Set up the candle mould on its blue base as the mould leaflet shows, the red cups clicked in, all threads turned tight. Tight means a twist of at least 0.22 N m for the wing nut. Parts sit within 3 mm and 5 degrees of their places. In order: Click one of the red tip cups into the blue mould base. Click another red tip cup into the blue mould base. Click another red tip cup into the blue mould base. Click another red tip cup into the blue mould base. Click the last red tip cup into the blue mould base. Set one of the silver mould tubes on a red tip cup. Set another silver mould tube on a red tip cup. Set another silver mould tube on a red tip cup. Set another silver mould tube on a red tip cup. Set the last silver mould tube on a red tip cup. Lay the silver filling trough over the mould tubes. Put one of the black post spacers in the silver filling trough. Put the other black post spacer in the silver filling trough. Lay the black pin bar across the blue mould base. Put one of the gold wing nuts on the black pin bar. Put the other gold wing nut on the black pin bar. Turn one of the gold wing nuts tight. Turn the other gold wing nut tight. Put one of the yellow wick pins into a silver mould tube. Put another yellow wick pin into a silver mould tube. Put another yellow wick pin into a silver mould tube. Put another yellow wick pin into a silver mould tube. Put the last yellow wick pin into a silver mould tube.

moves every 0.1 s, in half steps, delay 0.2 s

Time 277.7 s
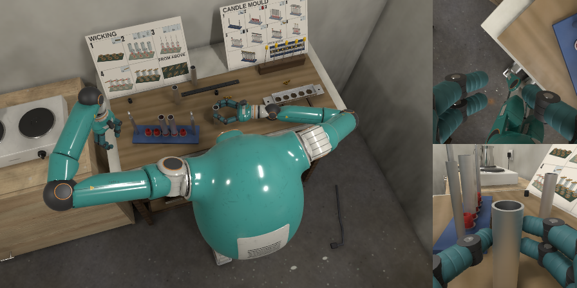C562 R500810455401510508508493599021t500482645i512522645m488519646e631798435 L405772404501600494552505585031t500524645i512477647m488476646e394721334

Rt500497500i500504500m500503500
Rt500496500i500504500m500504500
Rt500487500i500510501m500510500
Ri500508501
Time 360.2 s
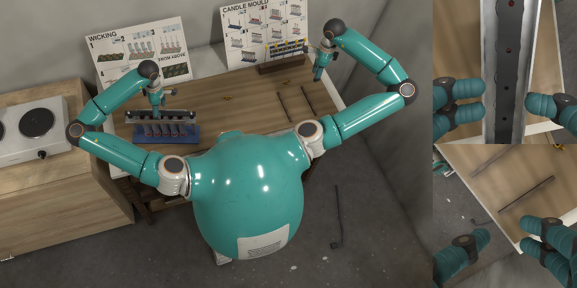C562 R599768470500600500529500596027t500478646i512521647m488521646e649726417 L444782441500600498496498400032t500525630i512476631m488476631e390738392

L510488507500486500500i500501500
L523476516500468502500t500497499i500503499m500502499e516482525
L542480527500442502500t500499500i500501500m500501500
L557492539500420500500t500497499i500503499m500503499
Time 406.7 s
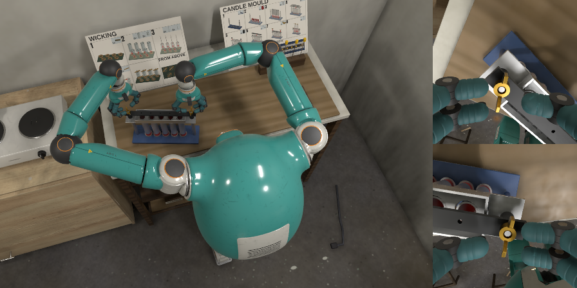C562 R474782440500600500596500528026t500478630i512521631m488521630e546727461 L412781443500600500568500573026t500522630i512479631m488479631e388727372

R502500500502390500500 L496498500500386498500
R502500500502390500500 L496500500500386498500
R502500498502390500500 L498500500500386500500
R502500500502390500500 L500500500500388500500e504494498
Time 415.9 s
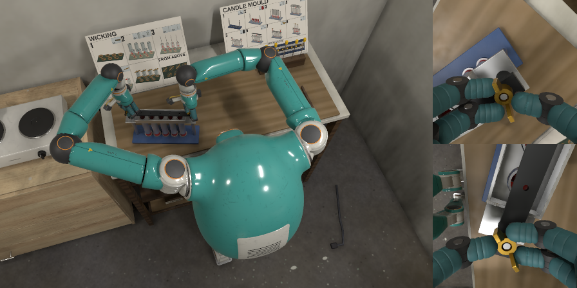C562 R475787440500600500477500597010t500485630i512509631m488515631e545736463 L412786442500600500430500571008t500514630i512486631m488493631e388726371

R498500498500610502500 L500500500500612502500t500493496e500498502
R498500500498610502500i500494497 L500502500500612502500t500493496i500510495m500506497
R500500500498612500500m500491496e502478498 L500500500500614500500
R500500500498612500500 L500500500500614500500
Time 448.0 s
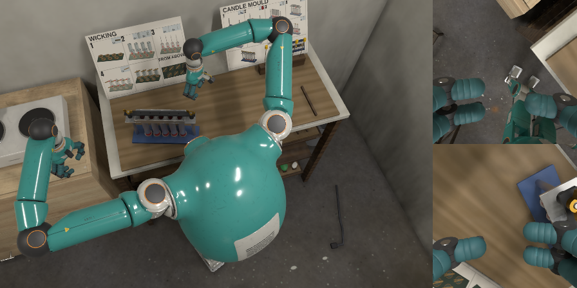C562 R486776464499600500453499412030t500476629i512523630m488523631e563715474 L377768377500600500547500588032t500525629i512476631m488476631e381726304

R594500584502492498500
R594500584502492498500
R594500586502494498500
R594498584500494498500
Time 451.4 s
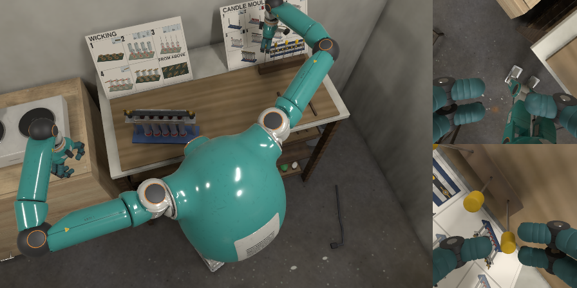C562 R557791528500600500470500405020t500481630i512518630m488518631e596730464 L377768377500600500547500588032t500525629i512476631m488476631e381726304

Rt500504500i500495500m500495500
Rt500504500i500495500m500495500
Rt500504500i500495500m500495500
Rt500504500i500495500m500495500
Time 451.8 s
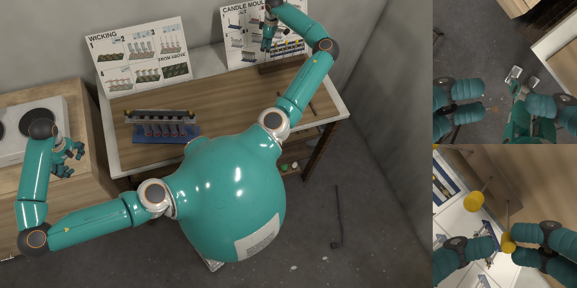C562 R557791528500600500470500405011t500484630i512512631m488512631e596730464 L377768377500600500547500588032t500525629i512476631m488476631e381726304

Rt500504500i500495500m500495500
Rt500501499i500499499m500499499
Rt500502497i500498498m500498498
Rt500504496i500497497m500497497
hold
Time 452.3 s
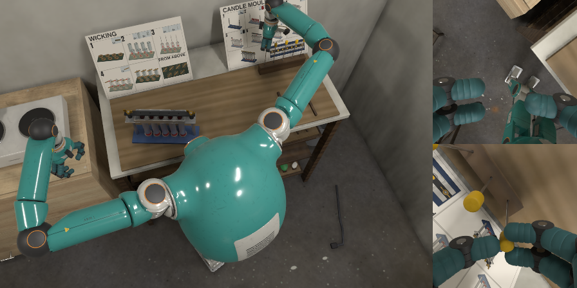C562 R557790528500600500470500405003t500487630i512508631m488507631e596729464 L377768377500600500547500588032t500525629i512476631m488476631e381726304

R500498500t500505498i500496498m500496498
R500484500
R500462500
R498430500
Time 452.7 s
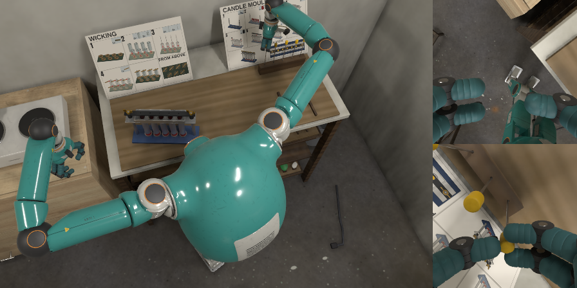C562 R557790528500600500470500405001t500488629i512507630m488507630e596730464 L377768377500600500547500588032t500525629i512476631m488476631e381726304

R494406496
R475402486
R452414474e473470506
R423440460
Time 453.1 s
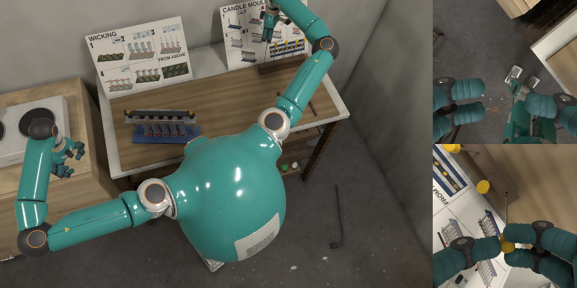C562 R556774528499600501470500405001t500489629i512507630m488507630e595727464 L377768377500600500547500588032t500525629i512476631m488476631e381726304

R400462446
R390478441t500503499i500497499m500497499
R386482441498500500500
R386482441t500503498
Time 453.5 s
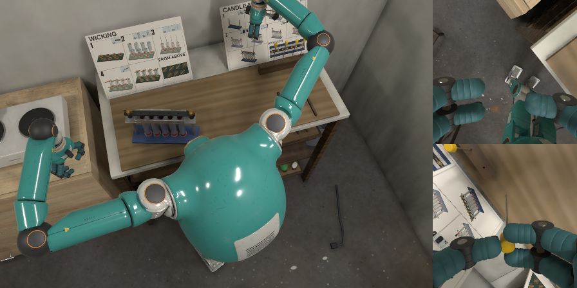C562 R538762518500600501470501405001t500489629i512507630m488506630e590722466 L377768377500600500547500588032t500525629i512476631m488476631e381726304

R388482441e442476520
R388482439t500503498e437472515
R388482439
R388482441
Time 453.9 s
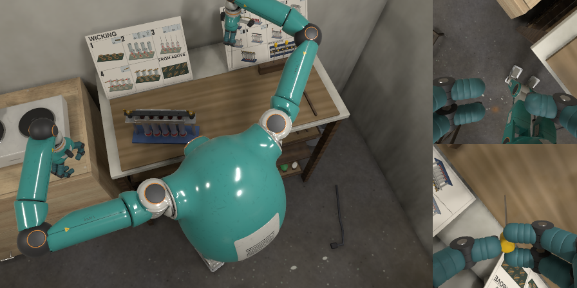C562 R514758506501600501470501405001t500489629i512507630m488507630e579718470 L377768377500600500547500588032t500525629i512476631m488476631e381726304

R388482441
R388482441
R388482441
R388482441e400476490
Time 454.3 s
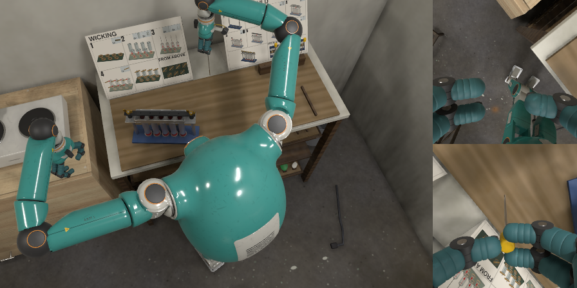C562 R489754492501600501470501405001t500489629i512507630m488506630e562713473 L377768377500600500547500588032t500525629i512476631m488476631e381726304

R388482441e399478482
R388482441498498502500e394482476
R388480439
R388484441
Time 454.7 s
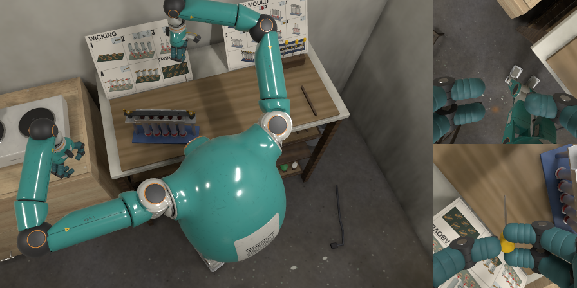C562 R465750480501600500470500404001t500489629i512507630m488506630e540708471 L377768377500600500547500588032t500525629i512476631m488476631e381726305

R388482441
R392484443
R402486448t500504498
R429488462i500496498m500496498
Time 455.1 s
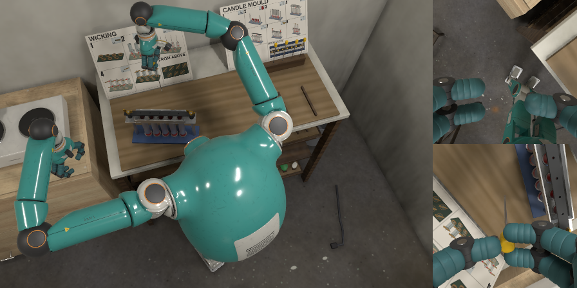C562 R440746467500600499471500404001t500489629i512507630m488506630e515706462 L377768377500600500547500588032t500525629i512476631m488476631e381726305

R458492477
R481496490m500497498
R492498497t500503499i500497499
hold
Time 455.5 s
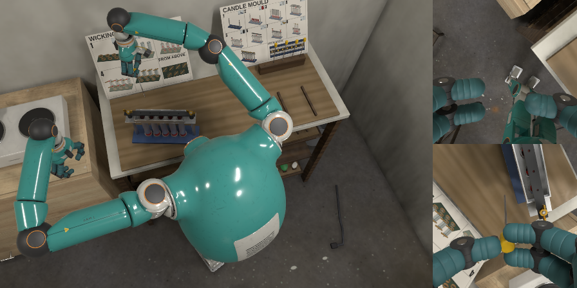C562 R427744459500600500471500404001t500489629i512507630m488506630e498708449 L377768377500600500547500588032t500525629i512476631m488476631e381726305

hold
Rt500503498
hold
R500502496
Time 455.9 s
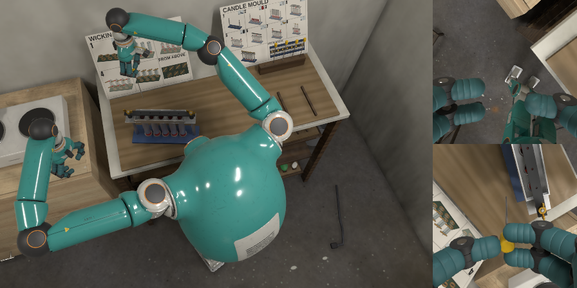C562 R426744459500600500471500404001t500488629i512507631m488506630e497708448 L377768377500600500547500588032t500525629i512476631m488476631e381726304

R495502465
R489504437
R487504431
R490504445
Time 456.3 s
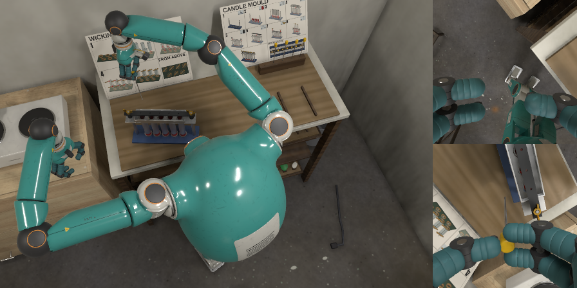C562 R425744454500600500471500404001t500488629i512507631m488506630e497707448 L377768377500600500547500588032t500525629i512476631m488476631e381726304

R495502465
R497504482
R497502492
R498500496
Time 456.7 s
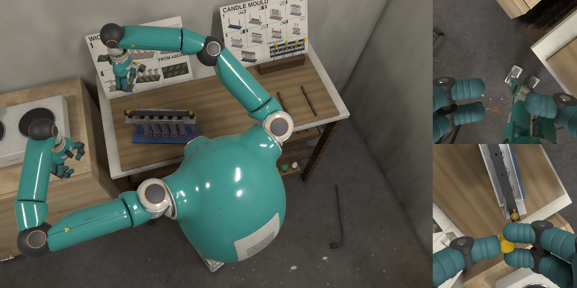C562 R424745444500600500471500404001t500488629i512507631m488506630e496706446 L377768377500600500547500588032t500525629i512476631m488476631e381726304

hold
hold
hold
hold
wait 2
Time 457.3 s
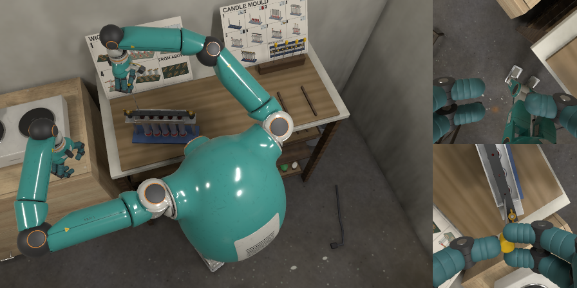C562 R423745443500600500471500404001t500488629i512507631m488506630e496706445 L377768377500600500547500588032t500525629i512476631m488476631e381726304

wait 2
R504502498
R506502496
R504502496
R502504498
R500506500
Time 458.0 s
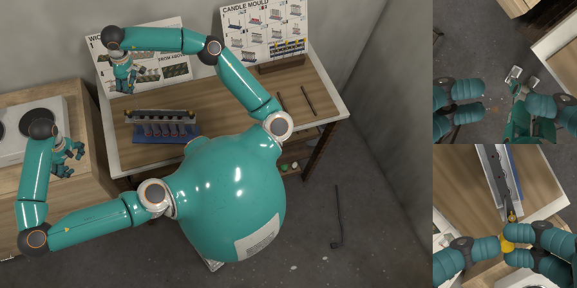C562 R424746443500600500471500404001t500488629i512507631m488506630e497705446 L377768377500600500547500588032t500525629i512476631m488476631e381726304

R500506500
R500506500
R500506500
R500508500
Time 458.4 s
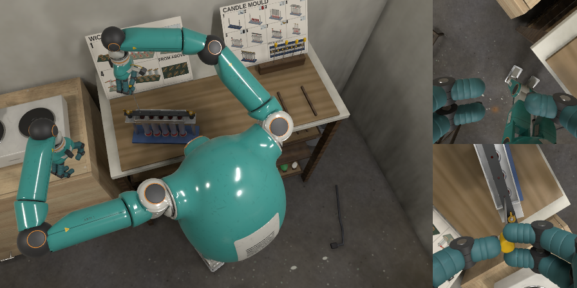C562 R424747442500600500471500404001t500488629i512507631m488506630e497706447 L377768377500600500547500588032t500525629i512476631m488476631e381726304

R500510500
hold
hold
hold
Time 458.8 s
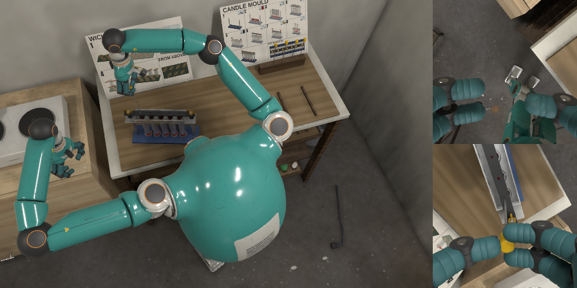C562 R424749443500600500471500404001t500488629i512507631m488506630e497706447 L377768377500600500547500588032t500525629i512476631m488476631e381726304

R500518500
R498540500
R498564502498500498500
R498578502
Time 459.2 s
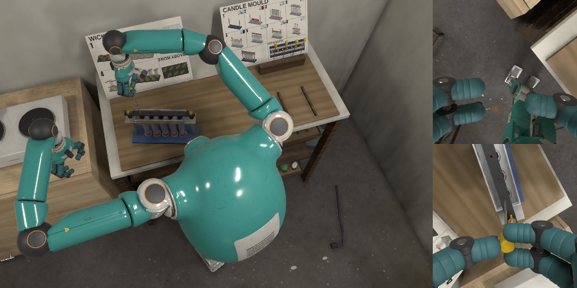C562 R424751442500600500471500404001t500488629i512507631m488506630e498707448 L377768377500600500547500588032t500525629i512476631m488476631e381726304

R500580502
R500572502
R500558500
R500542500
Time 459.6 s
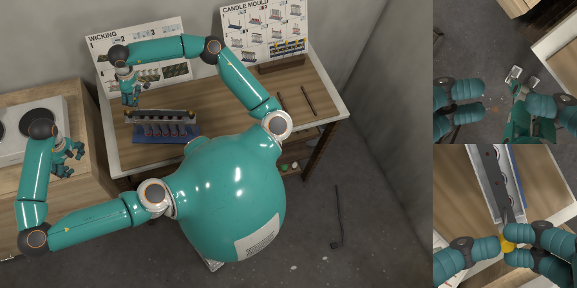C562 R424767443501600499471500404001t500488629i512507631m488506630e498713453 L377768377500600500547500588032t500525629i512476631m488476631e381726304

R500520500
R500506500
hold
hold
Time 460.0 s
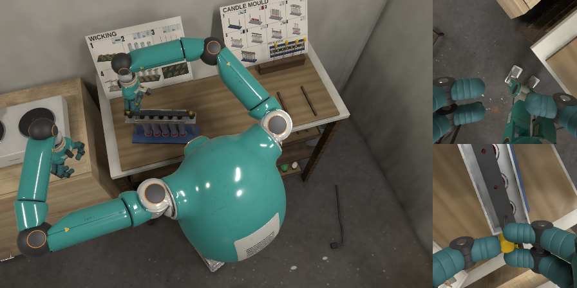C562 R424775443501600499471500404001t500488629i512507631m488506630e498716456 L377768377500600500547500588032t500525629i512476631m488476631e381726304

R500508500
R502514500
R502520500
R500522500
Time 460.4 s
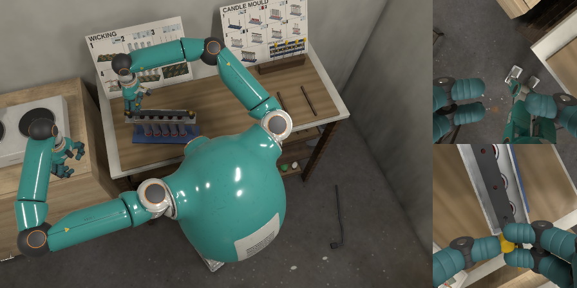C562 R424776443501600499471499404001t500488629i512507631m488506630e498717456 L377768377500600500547500588032t500525629i512476631m488476631e381726304

R500526500
R500528500
R500528500
R500526500
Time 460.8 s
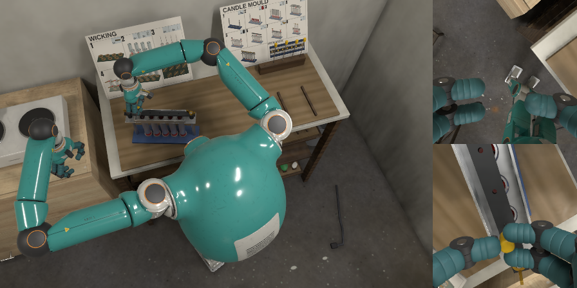C562 R424781443501600499471500404001t500488629i512507631m488506630e497719457 L377768377500600500547500588032t500525629i512476631m488476631e381726304

R500520500
R500514500
hold
hold
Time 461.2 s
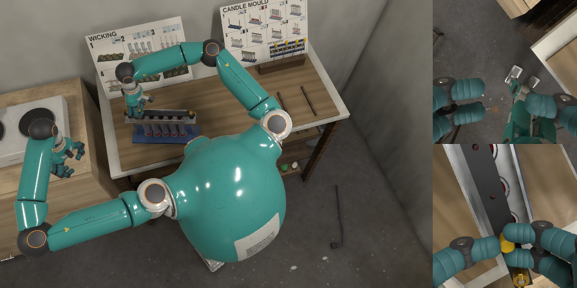C562 R424786443501600499471499404001t500488629i512507631m488506630e497721458 L377768377500600500547500588032t500525629i512476631m488476631e381726304

Rm500498499
R500502500t500500499i500502499m500502500
Rt500493501i500510500m500511501
Rt500488500i500515500m500515500
Rt500488501i500515501m500516501
Rm500510500
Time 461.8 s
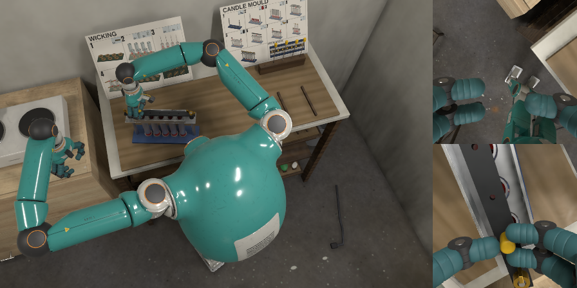C562 R424787443501600499471499404009t500485629i512511630m488511630e497721458 L377768377500600500547500588032t500525629i512476631m488476631e381726304

Rt500497501i500504500m500504500
Rt500499500m500501500
hold
hold
hold
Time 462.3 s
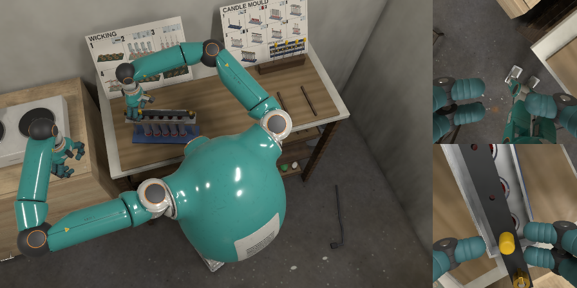C562 R424787443501600499471500404030t500475629i512523631m488523631e497721458 L377768377500600500547500588032t500525629i512476631m488476631e381726304

hold
R500498500
R500484500
R504466502
R521452512
R542448525
R571466544
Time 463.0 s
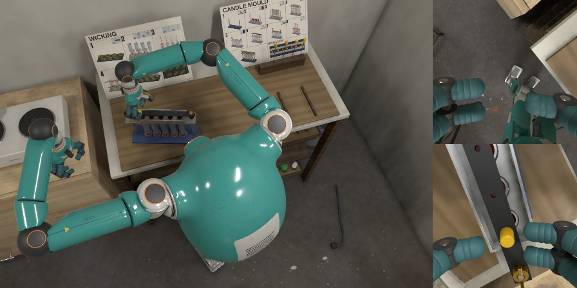C562 R425783443500600499471500404030t500475629i512523631m488523631e498720458 L377768377500600500547500588032t500525629i512476631m488476631e381726304

R596488558
R609500567e608488553
R611500569e613490543
R609500567500502500500
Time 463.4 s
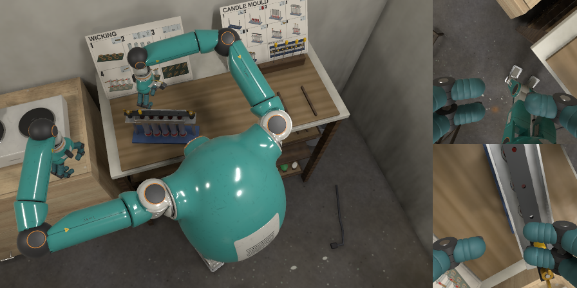C562 R439776452500600499471500404030t500475629i512523631m488523631e512715466 L377768377500600500547500588032t500525629i512476631m488476631e381726304

R609500567
R611502567
R611500567
R609500567
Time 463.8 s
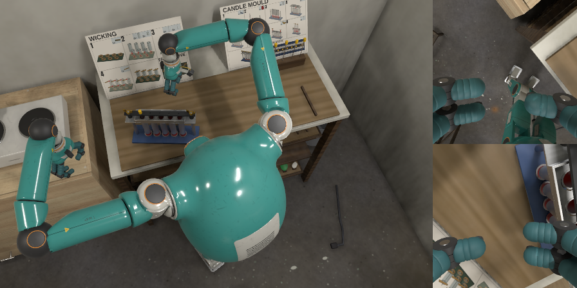C562 R463776466499600499470499405030t500475629i512523631m488523631e538714474 L377768377500600500547500588032t500525629i512476631m488476631e381726304

R609498567
R611500567
R611500569502500498500e592510479
R609500569
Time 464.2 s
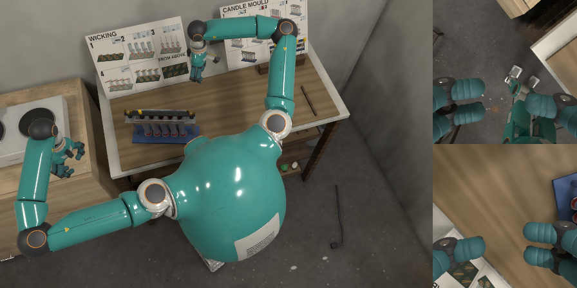C562 R487776481499600499470499405030t500475629i512523631m488523631e562717475 L377768377500600500547500588032t500525629i512476631m488476631e381726304

R609498567
R611502567
R611500569
R609500567
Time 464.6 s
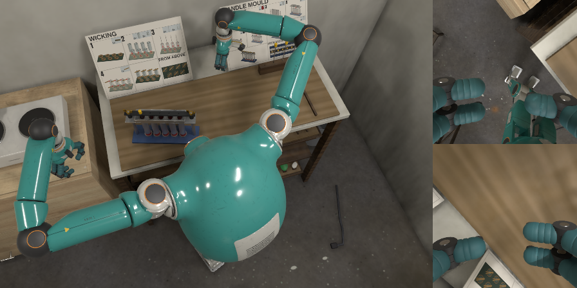C562 R511776495500600499470499404030t500475629i512523631m488523631e582721470 L377768377500600500547500588032t500525629i512476631m488476631e381726304

R609500567
R609500567
R611500567
R611500567502500498500
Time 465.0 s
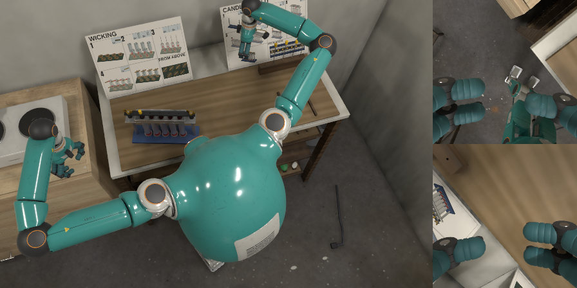C562 R535776510500600499470499405030t500475629i512523631m488523631e594725464 L377768377500600500547500588032t500525629i512476631m488476631e381726304

R607502565
R588510555e500500498
R567520541
R536526525
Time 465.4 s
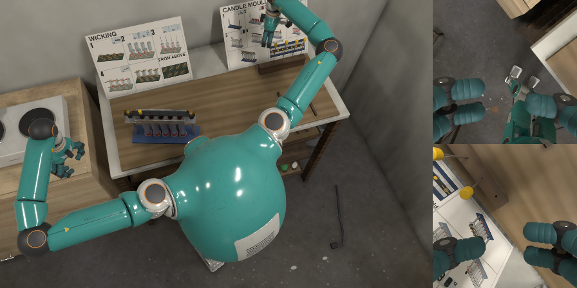C562 R559776525500600499470499405030t500475629i512523631m488523631e598727462 L377768377500600500547500588032t500525629i512476631m488476631e381726304

R513530511
R502520502
R500506500502502500500
hold
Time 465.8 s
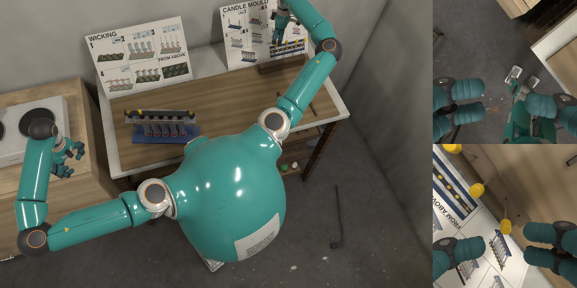C562 R569781531500600499470499405030t500475629i512523631m488523631e598728462 L377768377500600500547500588032t500525629i512476631m488476631e381726304

hold
R498510502
R496520504
R494528504
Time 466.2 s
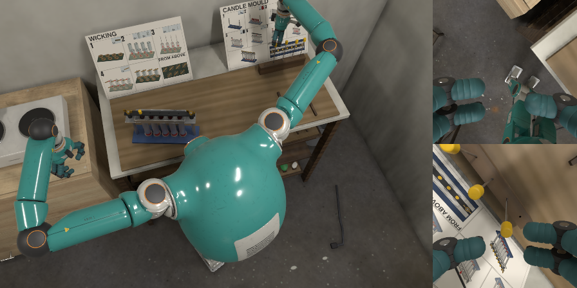C562 R569782531500600500470500405030t500475629i512523631m488523631e599728462 L377768377500600500547500588032t500525629i512476631m488476631e381726304

R496528502
R498526500
R500522500
R500514500
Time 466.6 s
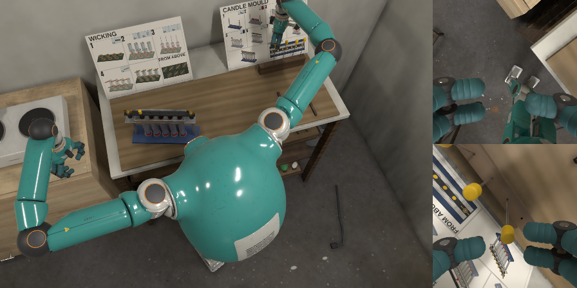C562 R568787531500600500469500405030t500475629i512523631m488523631e598729463 L377768377500600500547500588032t500525629i512476631m488476631e381726304

hold
hold
hold
Rt500506500i500495500m500495500
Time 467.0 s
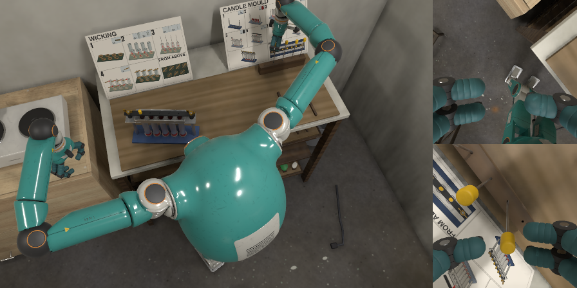C562 R568790531500600500469500405030t500475629i512523631m488523631e598729463 L377768377500600500547500588032t500525629i512476631m488476631e381726304

hold
Ri500495500m500495500
Rt500503500i500495500m500495500
Rt500502500i500495500m500495500
Rt500502500i500495500m500495500
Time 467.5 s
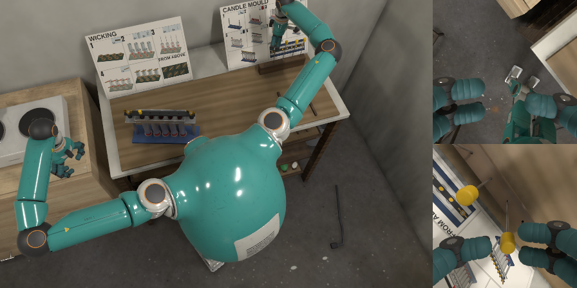C562 R568790531500600500470500405020t500481629i512518630m488518631e599729463 L377768377500600500547500588032t500525629i512476631m488476631e381726304

Rt500503500i500495500m500495500
Rt500504500i500495500m500495500
Rt500504500i500495500m500495500
Rt500504500i500495500m500495500
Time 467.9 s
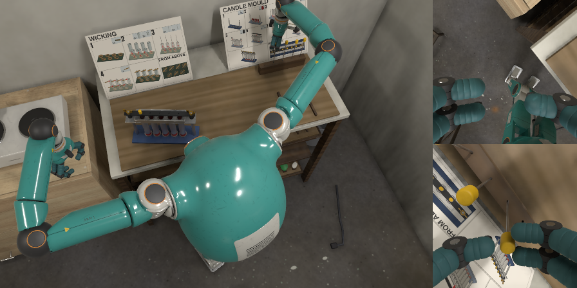C562 R568790531500600500469500405012t500484630i512512631m488513631e599729463 L377768377500600500547500588032t500525629i512476631m488476631e381726304

Rt500504500i500495500m500495500
Rt500499500i500495500m500495500
Rt500501499i500499499m500499499
Rt500503497i500499498m500498498
